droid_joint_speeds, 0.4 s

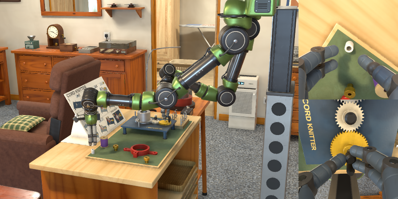R joints -20 9 111 37 -105 120, 465 -17 114, 1 -5 -100, 9 -99 5, 6, tips 0 -11 145, 12 11 147, -12 13 146. L joints 15 43 51 35 -85 104, 714 341 74, -4 6 -100, 50 -86 -7, 28, tips 0 23 146, 12 -22 147, -12 -22 146. Torso joints 664. Base. Camera -161 1936 795, 33 -90 -28, -94 -34 -1

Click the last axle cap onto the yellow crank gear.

[0.00, -0.02, -0.04, -0.01, 0.05, -0.04, 1.00, 0.000, -0.003, 0.002, 0.000, 0.000, 0.000, 0.000, 0.000, 0.000, 0.00, 0.00, 0.00, 0.00, 0.00, 0.00, 0.78, 0.000, 0.000, 0.000, 0.000, 0.000, 0.000, 0.000, 0.000, 0.000, 0.000, 0.000, 0.000, 0.000]
